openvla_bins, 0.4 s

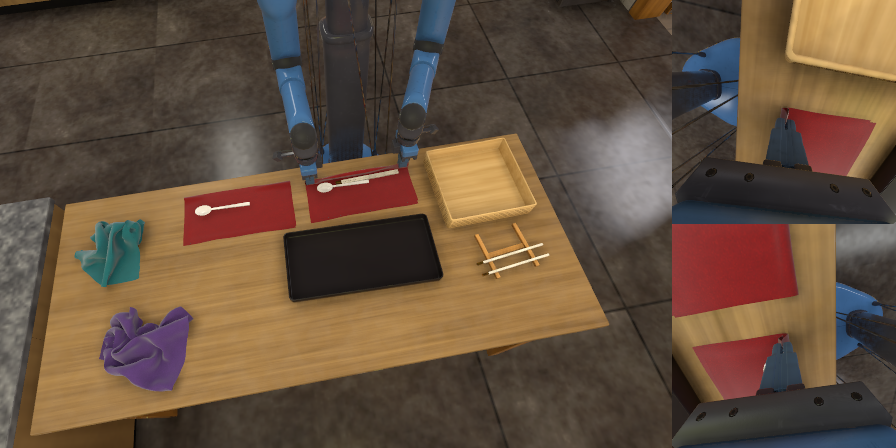R -87 -148 1283, 2 44 90, -18 -88 44, 2. L 226 -209 1306, 2 45 89, 18 88 -45, 2. Base. Camera 1121, -2 -44 -90

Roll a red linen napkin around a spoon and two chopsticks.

130 141 121 128 128 128 8 131 140 122 130 128 128 7 128 128 128
